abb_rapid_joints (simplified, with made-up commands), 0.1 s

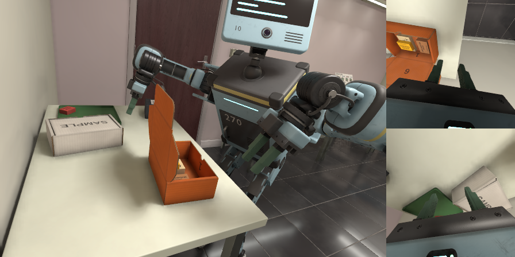R joints 143 59 -96 117 -93 98 -81, 499 -316 934, 22 -20 -95, 67 74 0, 66. L joints 142 61 -87 105 102 -79 15, 554 269 1006, 35 -30 -89, 55 83 -7, 38. Torso joints 302. Base. Camera 1001 445 1253, -71 -59 -38, -68 72 16
T_ROB_R: MoveAbsJ [143.3,58.7,-95.9,117.3,-93.3,97.7,-81.3], v10, fine, tool0;
T_ROB_R: g_MoveTo 65.9;
T_ROB_L: MoveAbsJ [142.4,60.6,-86.7,105.3,101.6,-78.8,14.7], v10, fine, tool0;
T_ROB_L: g_MoveTo 37.6;
Set_torso [301.6];
Set_base [0.0,0.0,0.0];

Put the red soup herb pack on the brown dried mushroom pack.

T_ROB_R: MoveAbsJ [142.2,62.5,-95.9,112.1,-96.1,97.4,-88.0], v300, fine, tool0;
Set_base [0.1,0.0,0.0];
